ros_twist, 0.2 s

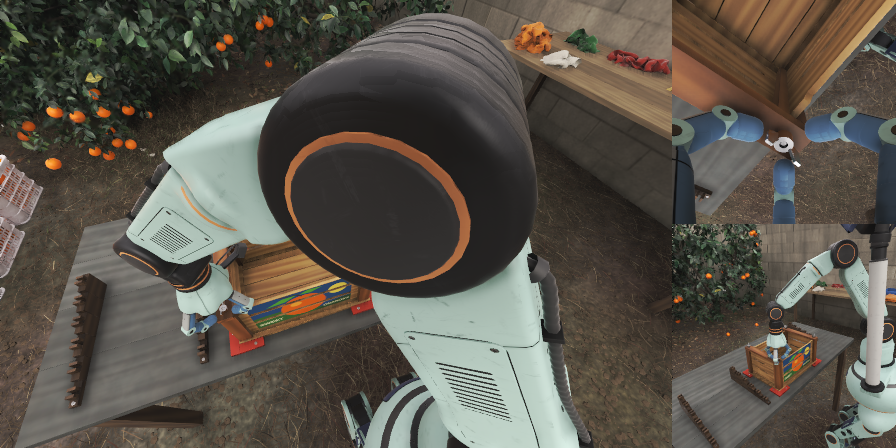R 304 344 182, 0 0 -100, -99 -13 0, 37, tips 0 -26 133, 23 13 132, -23 13 133. Base. Head -18 52. Camera 44 186 721, 59 -20 -79, -32 -95 0

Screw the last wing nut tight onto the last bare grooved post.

twist: {linear: {x: 0.000, y: 0.000, z: 0.000}, angular: {x: -0.01, y: -0.04, z: 0.63}}
gripper: {position: 0.028}
thumb: {thumb_x: 0.000, thumb_y: 0.029, thumb_z: 0.000}
index: {index_x: -0.021, index_y: -0.010, index_z: 0.000}
middle: {middle_x: 0.023, middle_y: -0.013, middle_z: 0.000}
cmd_vel: {linear: {x: 0.000, y: 0.000}, angular: {z: 0.00}}
head: {pan: 0.00, tilt: 0.00}
